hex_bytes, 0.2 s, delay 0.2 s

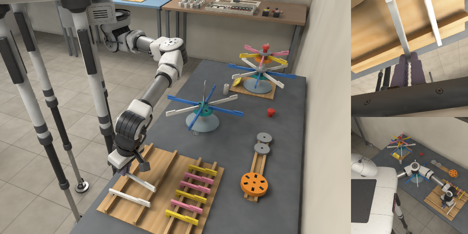R -170 657 570, -21 97 15, -58 0 -82, 7. Base. Camera 1538, 0 61 79, 100 1 0

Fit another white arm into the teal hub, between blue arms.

6ED5D67A991C7FEC0DFFF800800800
